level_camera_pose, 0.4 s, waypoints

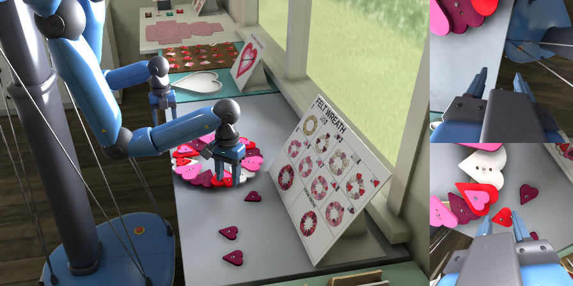R 9 729 963, 0 100 -1, 84 0 -54, 45. L -218 727 1322, 0 100 0, -98 0 -18, 61. Base. Camera 795, -2 53 85, 100 4 0
R502682491500600499584500446045 L445682581500600500402500482061 B500500500

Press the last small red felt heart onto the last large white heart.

R511684513500600500566500425044
